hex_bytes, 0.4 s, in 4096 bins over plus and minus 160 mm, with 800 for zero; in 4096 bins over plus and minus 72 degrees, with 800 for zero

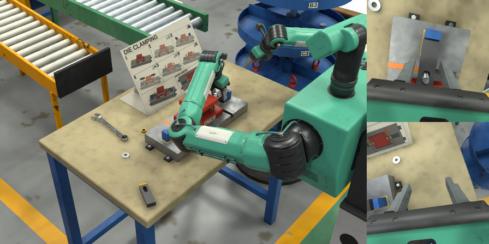R 293 1090 1826, -38 82 43, 76 1 65, 70. L 143 1154 1663, 21 95 23, 74 0 -68, 48. Base. Camera 1245, 0 62 79, 100 1 0

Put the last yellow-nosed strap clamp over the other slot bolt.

8008008008008008005DE8368126917FE7F47E190D800800800
